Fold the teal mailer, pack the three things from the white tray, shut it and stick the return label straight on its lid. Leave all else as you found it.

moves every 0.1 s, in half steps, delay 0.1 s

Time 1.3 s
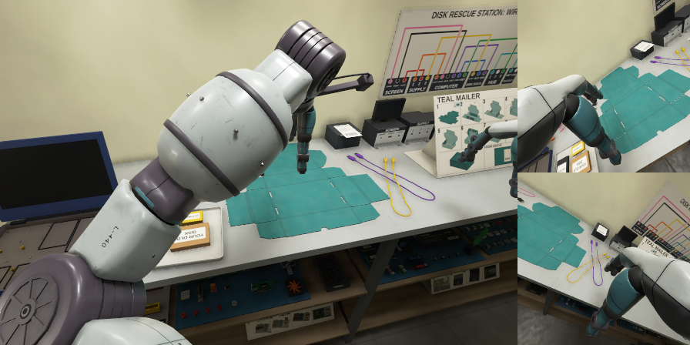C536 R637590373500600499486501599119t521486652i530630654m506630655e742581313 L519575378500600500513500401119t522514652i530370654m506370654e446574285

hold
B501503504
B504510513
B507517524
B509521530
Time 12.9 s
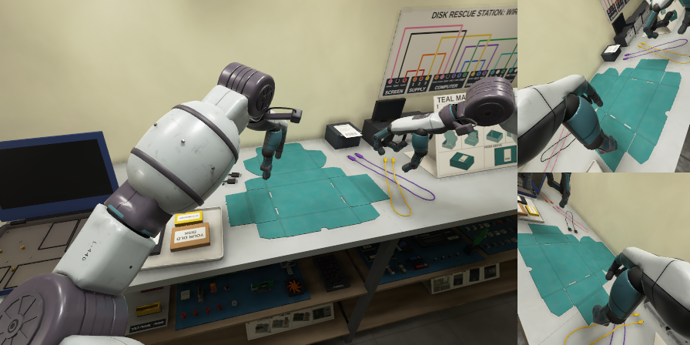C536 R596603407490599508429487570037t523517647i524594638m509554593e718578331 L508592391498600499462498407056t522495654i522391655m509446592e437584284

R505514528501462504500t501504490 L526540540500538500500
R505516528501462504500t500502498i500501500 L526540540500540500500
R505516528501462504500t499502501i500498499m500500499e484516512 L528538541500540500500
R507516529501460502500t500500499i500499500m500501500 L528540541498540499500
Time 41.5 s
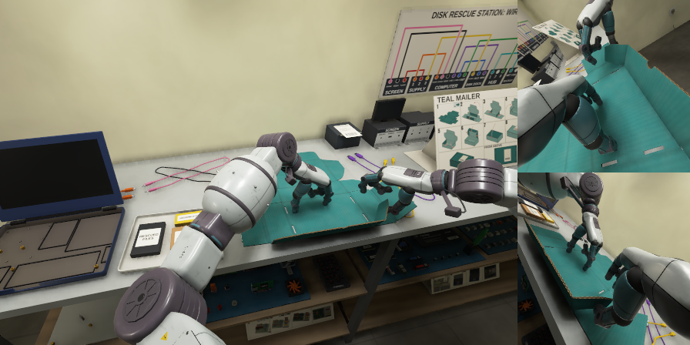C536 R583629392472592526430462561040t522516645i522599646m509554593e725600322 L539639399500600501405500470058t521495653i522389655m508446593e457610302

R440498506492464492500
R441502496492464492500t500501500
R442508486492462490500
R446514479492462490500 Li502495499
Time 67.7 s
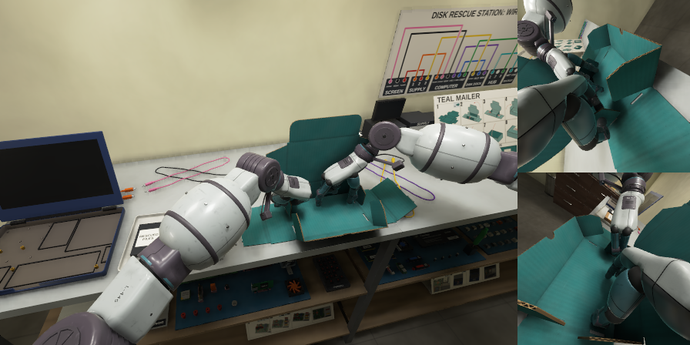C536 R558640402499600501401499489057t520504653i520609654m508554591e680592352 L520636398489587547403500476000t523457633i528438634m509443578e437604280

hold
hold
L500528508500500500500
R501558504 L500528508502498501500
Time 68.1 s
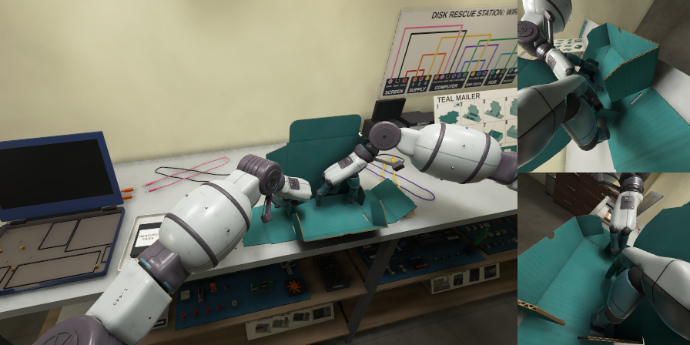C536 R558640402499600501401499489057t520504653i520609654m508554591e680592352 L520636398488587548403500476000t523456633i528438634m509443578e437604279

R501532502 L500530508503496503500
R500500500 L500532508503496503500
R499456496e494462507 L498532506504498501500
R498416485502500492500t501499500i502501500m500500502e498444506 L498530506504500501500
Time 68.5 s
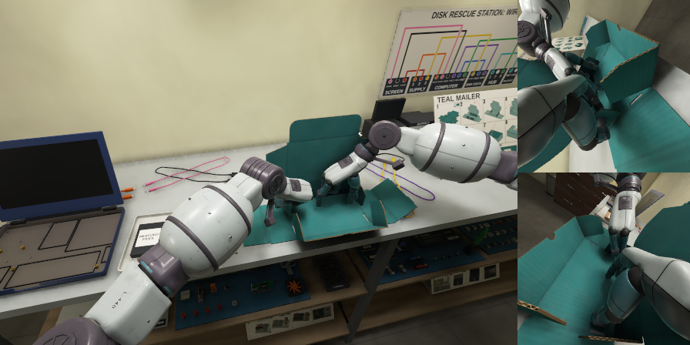C536 R558639402501600500401501489057t521505653i520611655m508554591e681592352 L521636398486585551404500473000t523457633i528438634m508443578e436604278

R501408457507502496500e522444496 L496530505504500501500
R504436424511504499500e544458485 L496532505503500503500
R508470403515506500500e556472478 L498532506503500503500
R509490392516506500500e559482475 L498532506504500501500
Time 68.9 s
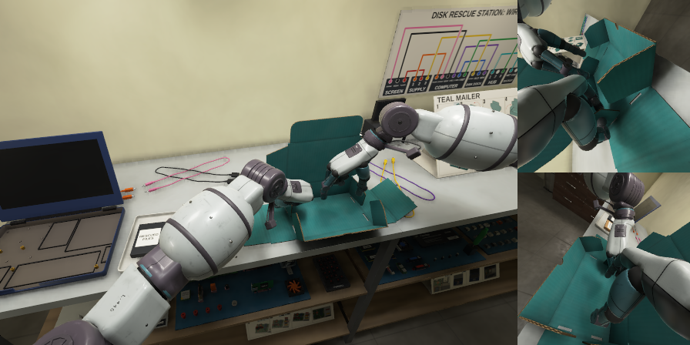C536 R559623391503600507400503491058t522505653i522611655m508554593e685582351 L521636398485583554404500473000t523457633i528438634m508443578e436605277

R508500386518504501500e552486475 L498532506504500501500
R508502386518504501500e546486477 L496532505504500501500
R506510388520506501500e536490481 L496532505504500501500
R504526395522506502500e525500486 L498532506504500501500
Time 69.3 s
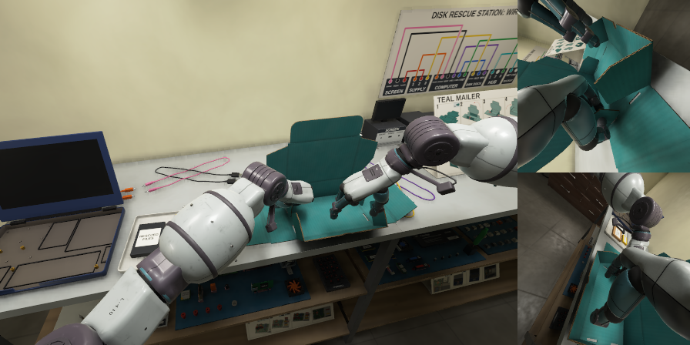C536 R561621367503598521400504496058t522505653i522611655m508554593e696578346 L521636398484581557404501473000t523457633i528438634m508443578e435605276

R495558426529504502500e510520494 L498532506503500503500
R489584464533502501500 L498532506504498501500
R483570508527500501500 L498532506504498501500
R483534541516498500500 L498532506504500501500
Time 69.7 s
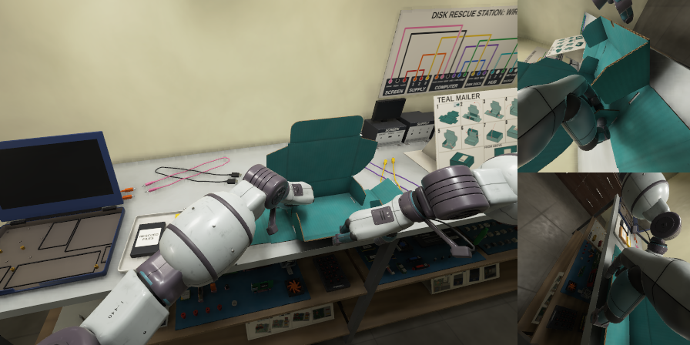C536 R560633354503591541400503499058t522504653i522611655m508554593e699582345 L521636398483579559404501472000t523457633i528438634m508443577e435606276

R487500555494498498500 L496532505504500501500
R491482547473500499500 L498532506504500501500
R491472547461500500500 L498532506503500503500
R491476549461500500500i499500500 L498532506503500503500
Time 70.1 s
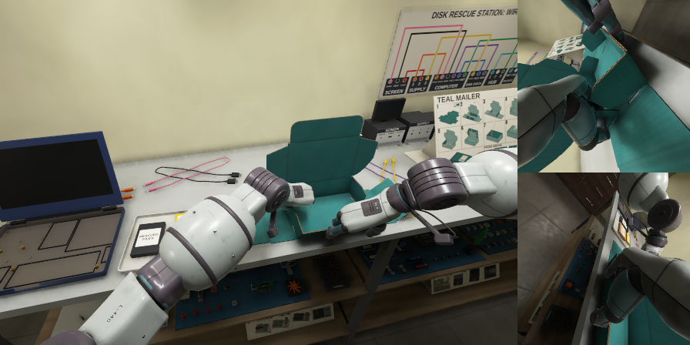C536 R558632363503594535400503499058t522504653i522611655m508554593e696583346 L521636398483577562404500472000t523457633i528438634m508443578e435606275

R491482549471500500500e483486510 L498532506506500502500
R492488545484500500500 L496532505506500502500
R493494531 L496532505514498504500
L499532504523498508500
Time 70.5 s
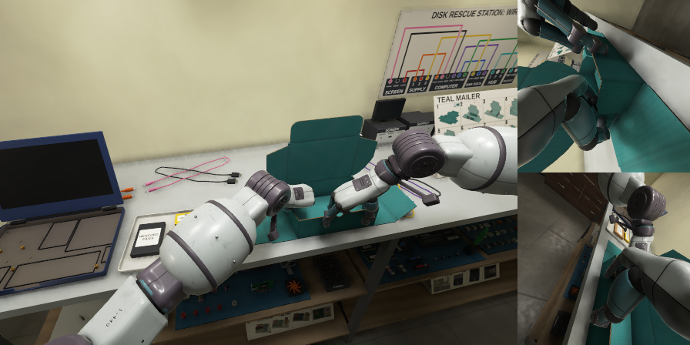C536 R556628370503598518400504497057t522504653i523609655m508554593e693580348 L521636399481574565404500472000t523457633i528438634m508443578e434607274

Ri497504499 L499532502528498510500
L499532502528500510500e496534470
Ri496505499 L498532501531500508500e500540469
Ri496506499 L499532504529498508500e503548468
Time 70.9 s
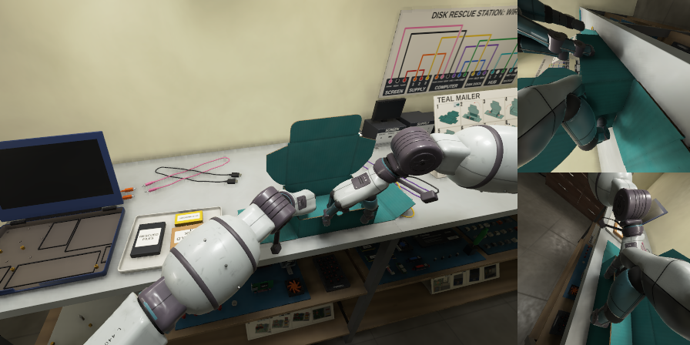C536 R556628371503598518400504497056t522504653i523608655m508554593e692580348 L521636399476559578404500471000t523457634i528438634m508442577e433612269

L499534504525498507500
R502502507i496507499 L497534503519500505500
R522500496 L497534503
R546496484i497507499
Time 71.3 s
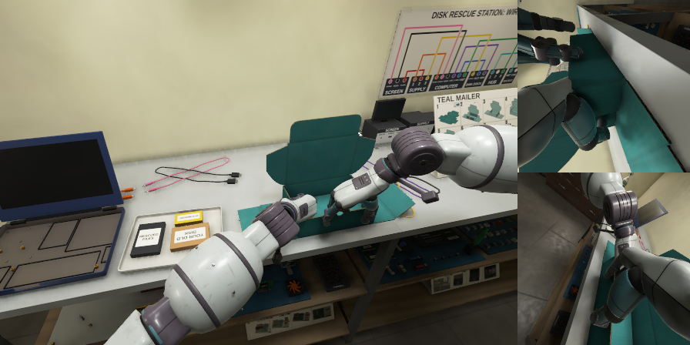C536 R557628370503598518400504497058t522504653i521611655m508554593e692580348 L521636399474547584404500470000t523457634i528439634m508442577e434617265

R561496473i498503499
R559498473i502498500
R536500483i502496501
Ri502496501
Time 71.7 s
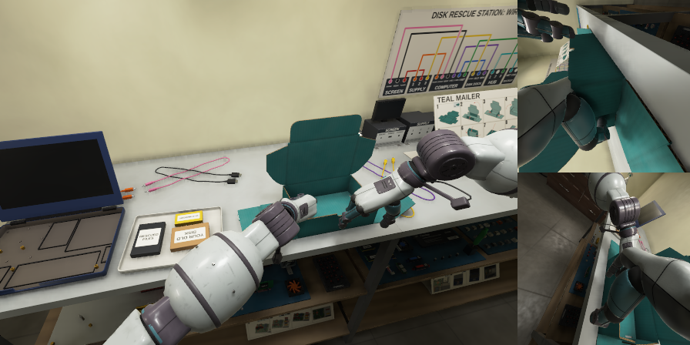C536 R568626365503598519400503498059t522504653i520615654m508554593e703580342 L521636399474547584404500470000t523457634i528439634m508442577e434617265

hold
hold
R499504504498500499500
hold
Ri501501500m500500501
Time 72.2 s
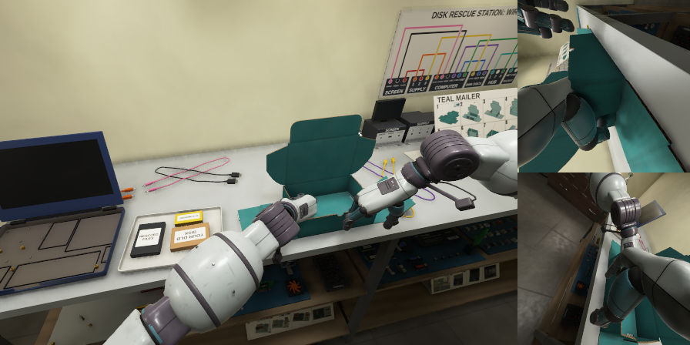C536 R569626364503598518400504498058t522504653i521612655m508554593e705580341 L521636399474547584404500470000t523457634i528439634m508442577e434617265

Rt500496501i502506501m499502514
Rt500489500i505512500m498514538
Rt500485499i507514499m497548556
Rt500487498i507511498m498571545
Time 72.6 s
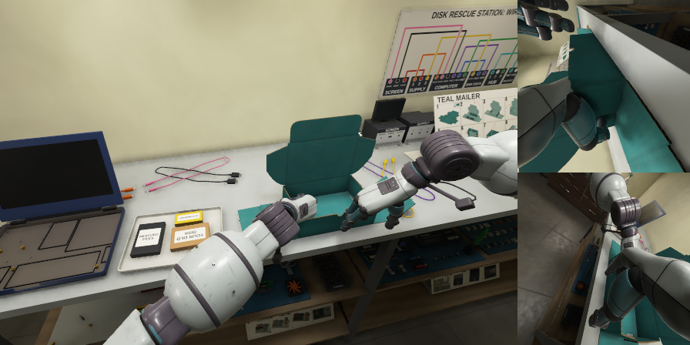C536 R569627364503598518400504498073t522497654i525621655m507560621e705580341 L521636399474547584404500471000t523457634i528439634m508442577e434617265

Rm499561522
Rm501528502
Ri500501500m500511499
Rt500499500
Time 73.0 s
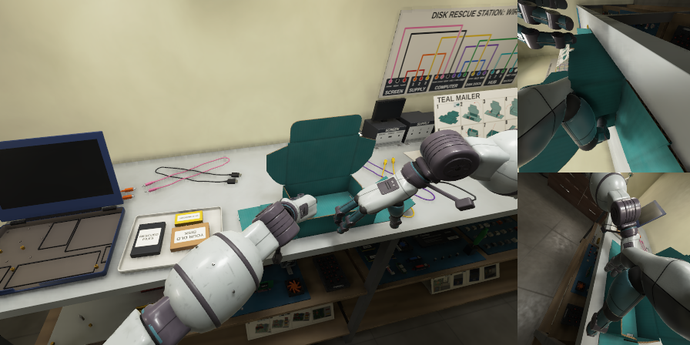C536 R569626364503598518400504498119t522487652i530629653m506626654e705580341 L521636399474547584404500470000t523457634i528439634m508442577e434617265

R500502506t500506501i500495501m500498500
R522500512498496506500t500510501i500491501m500491500 L496534505510500503500
R551496518497490512500t500512501i500489501m500488500e557506460 L496534507512500503500
R584492527494486515500t500511500i500490500m500489500e581510439 L496534507512500503500
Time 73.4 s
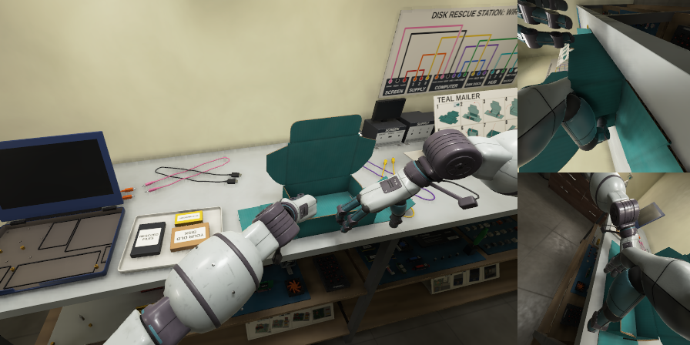C536 R571626365500598518400501496108t522494653i530622655m506623654e707580340 L521636399474547584404500471000t523457634i528439634m508442577e434617265

R603488534493482519500t500511500i500490500m500489500e591516425 L495534509514500504500
R608490546489482524500t500511500i500490500m500489500e583524423
R604490560488482528500t500507500i500489500m500489500e566526433
R593492575488484530500t500506500i500495500m500495500 L495534509514500502500
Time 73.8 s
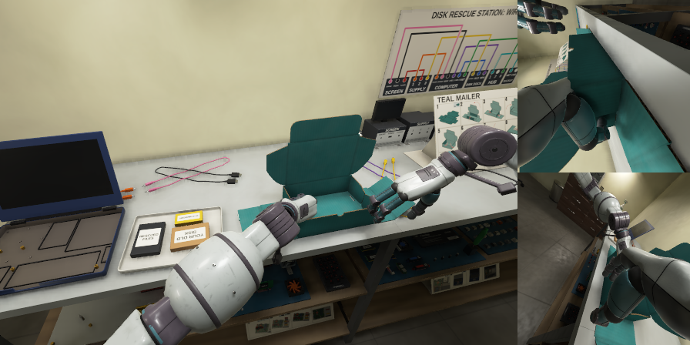C536 R591623372484598512402486484081t522508653i530609655m506609654e724584326 L521636399474547584404499471000t523457634i528439634m508442577e434617265

R582496587485486531500t500504500i500496500m500495500
R572498592485490533500t500504500i500497500
R566500593485490533500t500504500i500496500m500498500
R547504594487492534500t499500500i500499500e476536520
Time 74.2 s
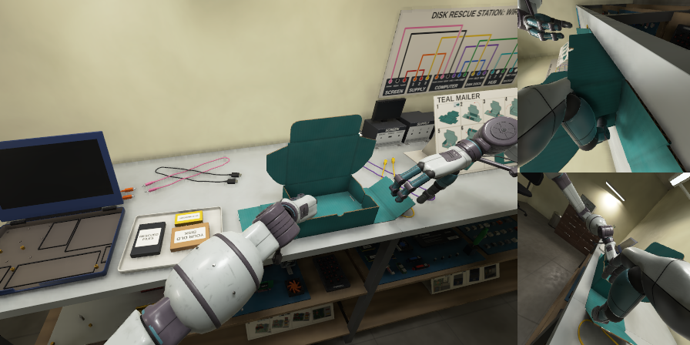C536 R607621388461592501410462478070t522513653i530603655m506603654e730590319 L521636399474547584404500471000t523457634i528439634m508442577e434617265

R524510594487494534500t500502500i500499500m500499500e459540535
R498518591487496534500t500501500e442560544
R482524582489496532500t500501500e427582546
R466534555493498525500e435584532
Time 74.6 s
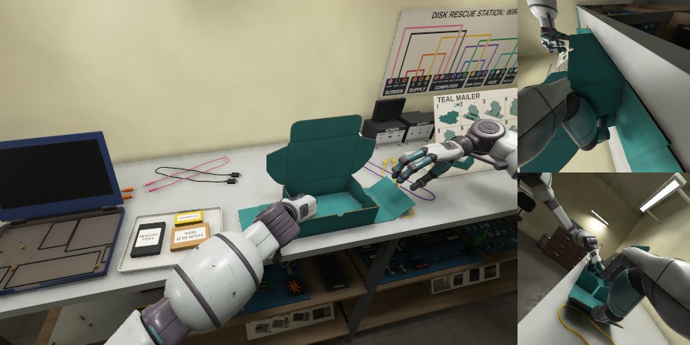C536 R611621405440579491423439479067t522514653i530602655m506602654e722600324 L521636399474547584404500471000t523457634i528439634m508442577e434617265

R456540525496498515500e450572515
R451542503495500509500e463564506
R449542496498500508500e467562499
R450538495498500506500e469556498
